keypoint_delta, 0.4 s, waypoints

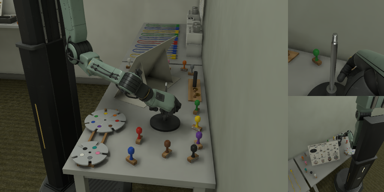R 91 652 1077, 8 86 50, 99 0 -16, 36, tips 20 18 140, 20 93 138, 8 53 90, -13 48 80. Base. Camera 728, 0 47 88, 100 0 0

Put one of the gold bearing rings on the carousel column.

R500500500511500498488500502t502508489i503493493m500500500r500500500
